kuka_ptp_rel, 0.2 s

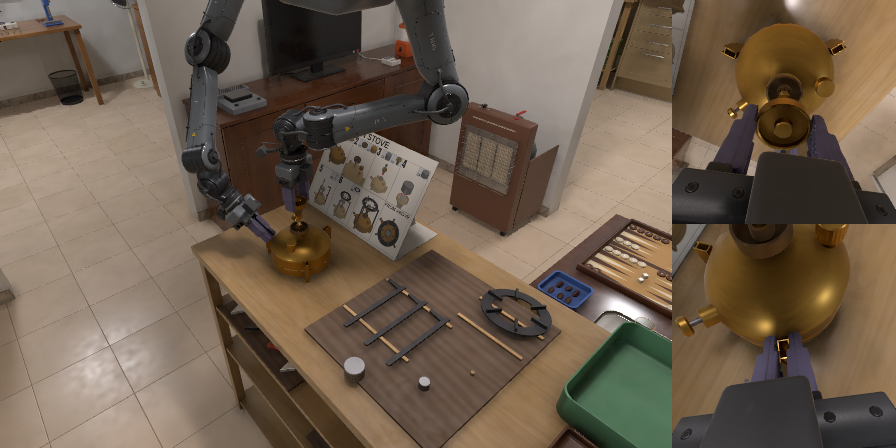R joints 38 4 -106 37 -38 28 -2, 272 19 65, -39 59 -71, 84 54 0, 12. L joints -21 16 -30 111 -30 -84 173, 218 102 200, 0 0 -100, 94 35 0, 52. Torso joints 786. Base. Camera 759 955 854, -50 -64 -59, -78 63 -2

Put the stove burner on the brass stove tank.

R: GRIP(0.0)
L: PTP_REL {A1 0.40, A2 0.28, A3 -0.40, A4 -0.71, A5 0.32, A6 0.60, A7 0.11}
L: GRIP(41.7)
